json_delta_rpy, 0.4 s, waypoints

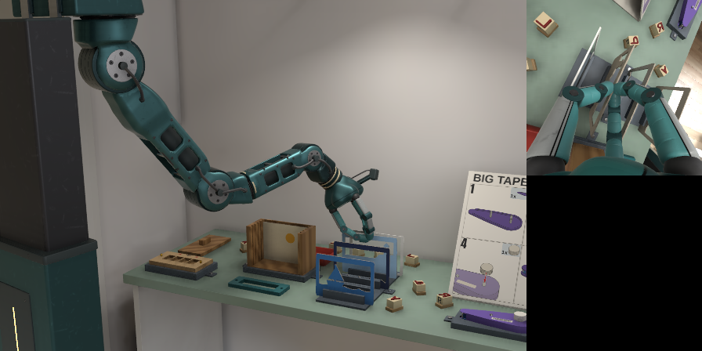R 612 -245 114, 8 -55 -83, -98 -21 4, 0, tips 0 -9 152, 5 3 151, -5 3 151. Camera -788 -1144 642, 73 64 -22, 65 -76 -2

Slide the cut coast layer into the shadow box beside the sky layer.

{"arm": {"position": {"x": 0.0, "y": 9.6, "z": 80.9}, "grip": 0.28, "thumb": {"thumb_x": 0.0, "thumb_y": 30.0, "thumb_z": -21.0}, "index": {"index_x": -32.4, "index_y": -18.6, "index_z": -33.2}, "middle": {"middle_x": 35.2, "middle_y": -20.9, "middle_z": -36.1}}}
